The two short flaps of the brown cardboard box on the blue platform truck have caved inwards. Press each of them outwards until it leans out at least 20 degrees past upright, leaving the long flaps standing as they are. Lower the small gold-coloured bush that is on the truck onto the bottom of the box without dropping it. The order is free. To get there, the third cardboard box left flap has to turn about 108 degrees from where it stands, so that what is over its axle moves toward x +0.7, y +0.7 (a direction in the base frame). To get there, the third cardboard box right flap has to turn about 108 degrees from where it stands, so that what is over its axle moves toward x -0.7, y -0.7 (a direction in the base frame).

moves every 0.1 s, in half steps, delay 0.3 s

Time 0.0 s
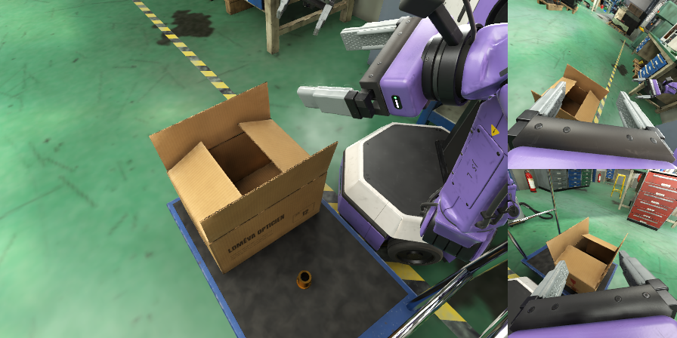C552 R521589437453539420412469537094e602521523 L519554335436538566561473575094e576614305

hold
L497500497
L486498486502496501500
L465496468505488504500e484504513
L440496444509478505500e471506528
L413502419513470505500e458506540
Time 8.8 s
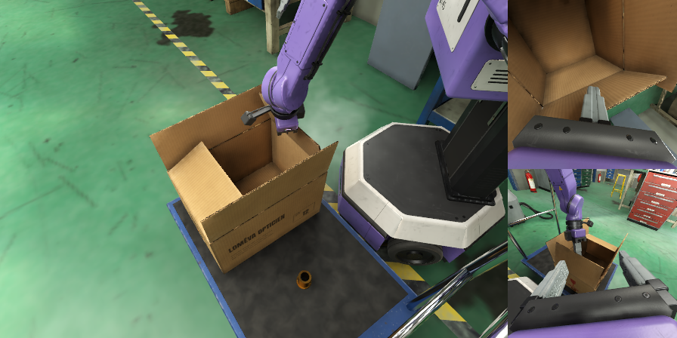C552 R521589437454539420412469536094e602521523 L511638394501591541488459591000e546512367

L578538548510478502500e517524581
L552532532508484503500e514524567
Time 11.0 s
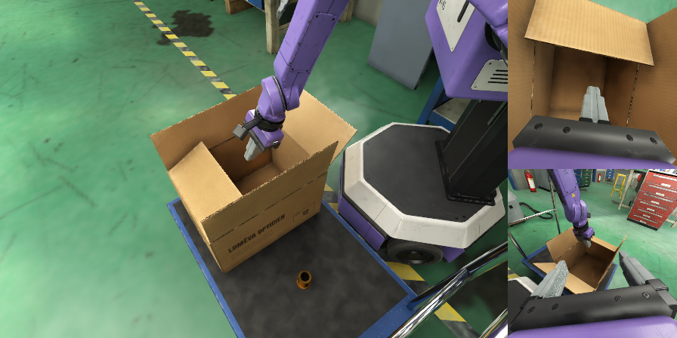C552 R521589437453539420412469537094e602521523 L483645374461592501450478584000e543520372

L436518472
L438470467501502509500
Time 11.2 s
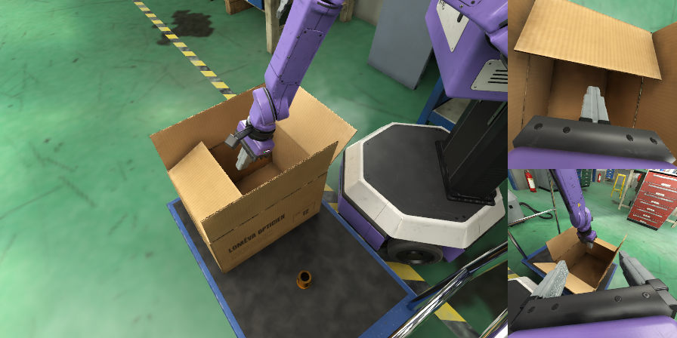C552 R521589437453539420412469537094e602521523 L478652372460591496449480583000e539528375

L444434467502504511500
L444414467501506515500
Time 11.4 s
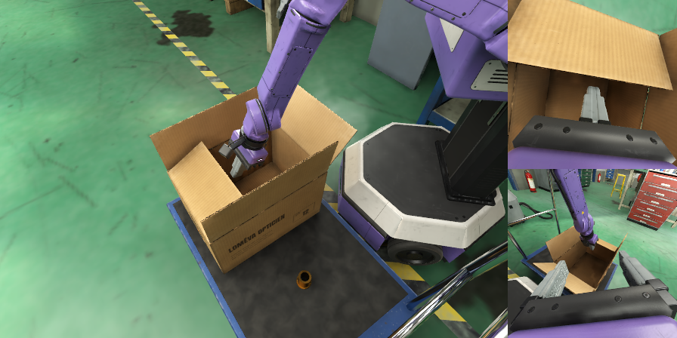C552 R521589437453539420412469537094e602521523 L473658370459591496448481583000e536535373

L443412464501506515500
L433426456501506515500
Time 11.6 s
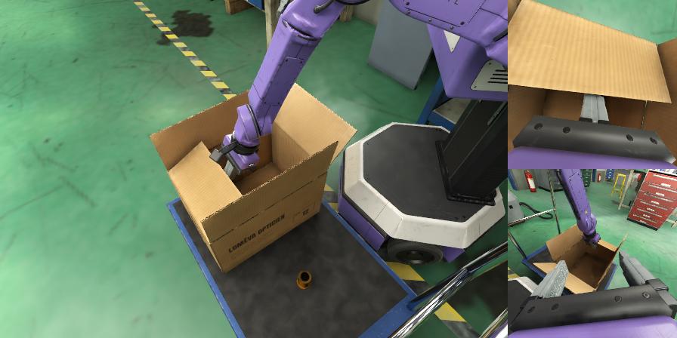C552 R521589437453539420412469537094e602521523 L467657367458591496449480584000e533535367

L425440449501506515500
L416458444502506518500
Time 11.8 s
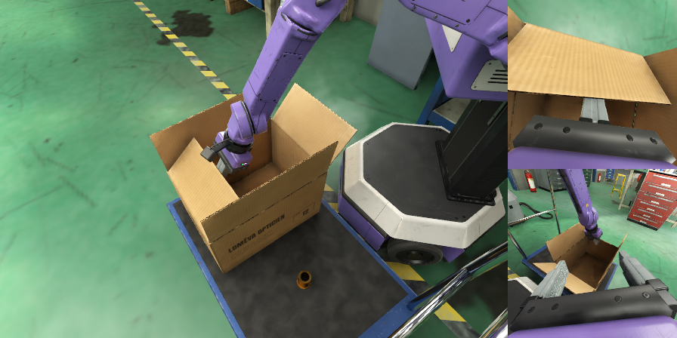C552 R521589437453539420412469537094e602521523 L463650365454589497451477584000e534531364

L411476442501506520500
L409496439501506520500
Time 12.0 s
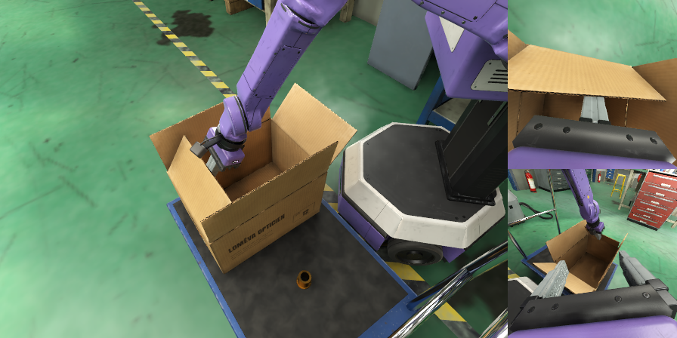C552 R521589437453539420412469537094e602521523 L458643361450587498454475585000e534528359

L409514439499506519500
L412528442499506519500
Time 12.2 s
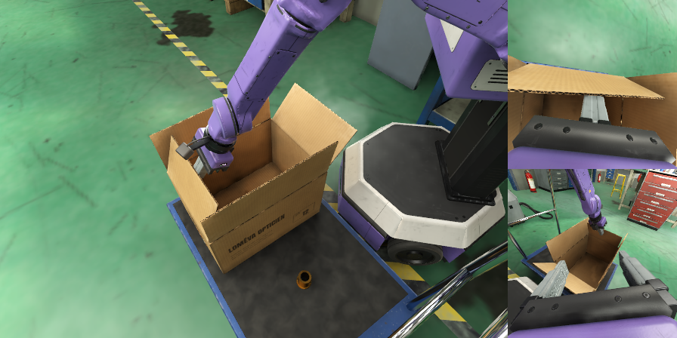C552 R521589437453539420412469537094e602521523 L451639357446584499457473586000e533527353

L420536445499506519500
L444528462
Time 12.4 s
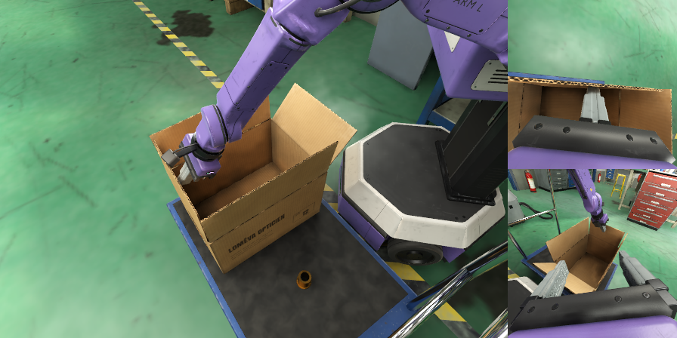C552 R521589437453539420412469537094e602521523 L443638352441581500460470587000e531531348

L470514478501502509500
hold
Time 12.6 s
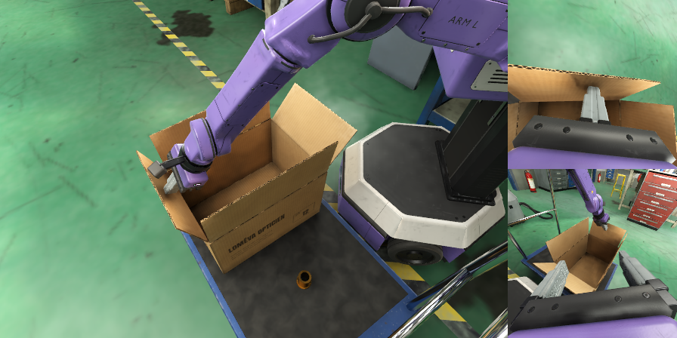C552 R521589437453539420412469537094e602521523 L434640345436577502464468588000e528541341

hold
L499500502
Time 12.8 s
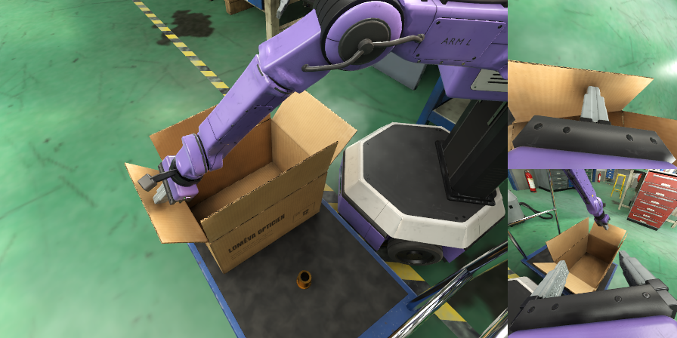C552 R521589437453539420412469537094e602521523 L430643342434575502466467588000e527544339

hold
L512480496499502497500
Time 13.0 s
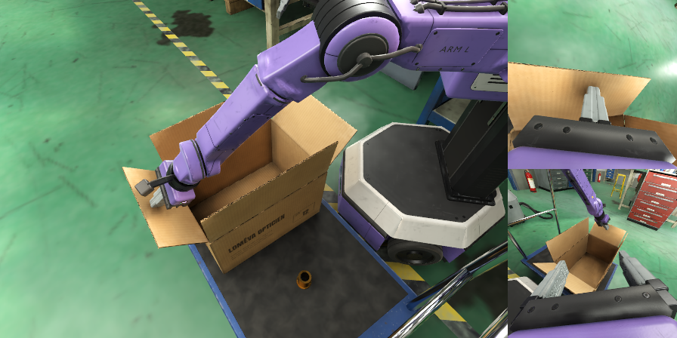C552 R521589437453539420412469537094e602521523 L429643341433574503466466588000e527545339

L535440487496502494500
L560406475495502492500
